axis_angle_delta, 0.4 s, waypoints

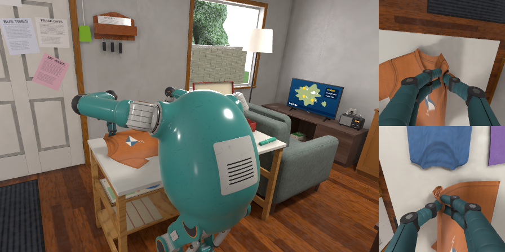R 624 -173 119, 13 1 -99, -99 -1 -13, 0, tips 0 -7 145, 12 5 146, -12 6 146. L 631 204 121, 14 0 -99, 99 1 14, 0, tips 0 10 145, 12 -7 146, -12 -7 146. Base. Camera -721 572 684, 77 -53 -34, -55 -83 6

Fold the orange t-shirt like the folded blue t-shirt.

right position: 0.2 0.0 2.3; rotation: 0.11 -0.99 -0.02 1.6; thumb: 0.0 2.4 -1.5; index: 0.0 -1.8 -0.9; middle: 0.0 -1.9 -1.0
left position: 0.1 0.0 2.4; rotation: -0.13 -0.99 0.01 1.5; thumb: 0.0 -2.5 -1.4; index: 0.0 1.9 -1.0; middle: 0.0 1.9 -0.9
base: 0.0 0.0 0.0
